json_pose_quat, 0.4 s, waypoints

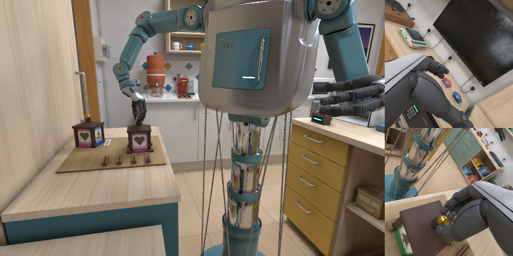R 208 -435 159, 1 0 -100, 10 99 0, 20, tips 15 29 125, 24 64 126, 6 63 125. L 327 307 326, 29 -95 -15, -94 -31 16, 96, tips 15 12 123, 21 -106 124, 4 -106 125. Base. Camera 834 395 375, -75 -62 -25, -64 77 1
{"right": {"position": [0.208, -0.435, 0.159], "rotation": [0.006, 0.052, 0.999, 0.001], "gripper": 0.020, "thumb": [0.015, 0.029, 0.125], "index": [0.024, 0.064, 0.126], "middle": [0.006, 0.063, 0.125]}, "left": {"position": [0.327, 0.307, 0.326], "rotation": [0.430, 0.645, -0.399, 0.489], "gripper": 0.096, "thumb": [0.015, 0.012, 0.123], "index": [0.021, -0.106, 0.124], "middle": [0.004, -0.106, 0.125]}, "base": [0.000, 0.000, 0.000]}

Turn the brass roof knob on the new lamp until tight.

{"right": {"rotation": [0.006, -0.316, 0.949, 0.000], "gripper": 0.030, "thumb": [0.015, 0.024, 0.125], "index": [0.024, 0.069, 0.126], "middle": [0.006, 0.069, 0.125]}}
